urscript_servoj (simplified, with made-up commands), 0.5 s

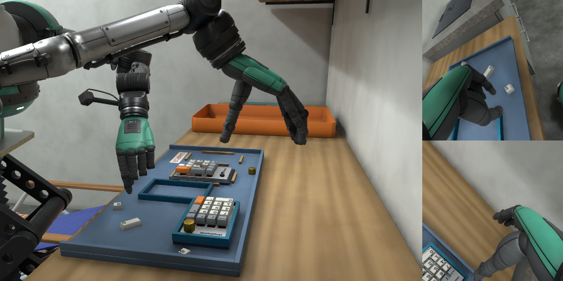R joints 79 54 -59 97 -122 77 -142, 606 -249 195, 0 0 -100, 100 0 0, 96, tips 15 -12 123, 21 106 124, 4 106 125, -13 107 122, -28 104 102. L joints 83 26 -92 112 72 -51 3, 358 -103 58, 0 2 -100, -10 99 2, 13, tips 15 -27 125, 15 -67 126, 6 -43 75, -10 -40 66, -21 -39 60. Torso joints 234. Base. Camera 498 -825 347, 4 96 -27, 100 -5 -1
right: servoj([1.3796, 0.9348, -1.0377, 1.6925, -2.1362, 1.3441, -2.4716])
right: rq_move(0)
right: set_thumb([0.015, -0.012, 0.123])
right: set_index([0.021, 0.106, 0.124])
right: set_middle([0.004, 0.106, 0.125])
right: set_ring([-0.013, 0.107, 0.122])
right: set_little([-0.028, 0.104, 0.102])
left: servoj([1.4455, 0.4585, -1.6079, 1.9589, 1.2584, -0.8933, 0.0577])
left: rq_move(221)
left: set_thumb([0.015, -0.027, 0.125])
left: set_index([0.015, -0.067, 0.126])
left: set_middle([0.006, -0.043, 0.075])
left: set_ring([-0.010, -0.040, 0.066])
left: set_little([-0.021, -0.039, 0.060])
set_torso([0.234])
set_base([0.000, 0.000, 0.0000])

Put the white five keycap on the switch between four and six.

right: servoj([1.3770, 0.9354, -1.0386, 1.6922, -2.1369, 1.3413, -2.4713])
left: servoj([1.4182, 0.3918, -1.6428, 1.9825, 1.1043, -0.8818, 0.2411])
left: set_little([-0.021, -0.039, 0.059])
